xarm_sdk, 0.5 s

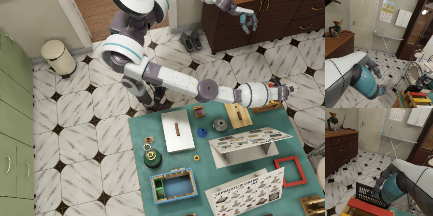R 941 121 145, -11 33 -94, 86 50 8, 0, tips 31 47 152, 31 65 153, 8 43 95. L 621 371 340, 50 -49 -71, -71 -70 -2, 6, tips 29 -36 154, 30 -81 155, 7 -43 95. Base. Camera 538 -828 1661, -19 35 -92, 94 33 -7
right.set_servo_cartesian([941.1, 120.8, 144.5, 175.0, -19.9, 122.0])
right.set_gripper_position(0)
right.move_thumb(30.7, 47.3, 151.9)
right.move_index(31.4, 64.7, 152.5)
right.move_middle(7.8, 43.2, 94.9)
left.set_servo_cartesian([620.8, 371.4, 340.3, -178.3, -44.5, -46.5])
left.set_gripper_position(41)
left.move_thumb(29.4, -35.8, 153.6)
left.move_index(29.6, -80.8, 155.0)
left.move_middle(7.5, -43.0, 95.4)
base.move(0.0, 0.0, 0.0)

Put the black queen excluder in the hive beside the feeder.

right.set_servo_cartesian([941.3, 121.1, 222.1, 174.9, -20.1, 122.1])
right.move_thumb(32.5, 64.5, 145.0)
right.move_index(28.6, 49.2, 145.1)
right.move_middle(7.8, 42.8, 95.1)
left.set_servo_cartesian([620.7, 371.5, 340.2, -178.3, -44.5, -46.5])
left.move_thumb(29.8, -35.9, 153.5)
left.move_middle(7.5, -42.6, 96.1)
base.move(0.0, 0.1, 0.0)
